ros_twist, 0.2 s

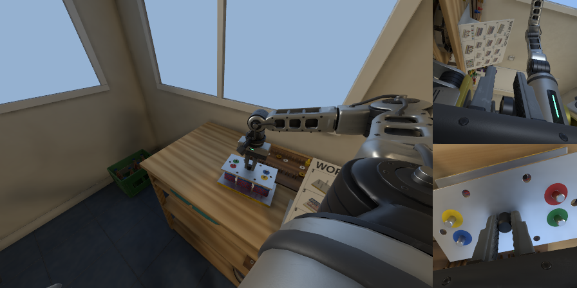R 331 -444 903, 0 0 -100, 95 31 0, 17. L 302 102 1000, -32 -95 0, -1 0 100, 25. Base. Camera 105 -59 1327, 60 -54 -59, -67 -75 0

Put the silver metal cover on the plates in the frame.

right_twist: {linear: {x: 0.000, y: -0.001, z: -0.008}, angular: {x: 0.00, y: 0.00, z: 0.00}}
right_gripper: {position: 0.000}
left_twist: {linear: {x: 0.000, y: 0.000, z: 0.000}, angular: {x: 0.00, y: 0.00, z: 0.00}}
left_gripper: {position: 0.025}
cmd_vel: {linear: {x: 0.000, y: 0.000}, angular: {z: 0.00}}
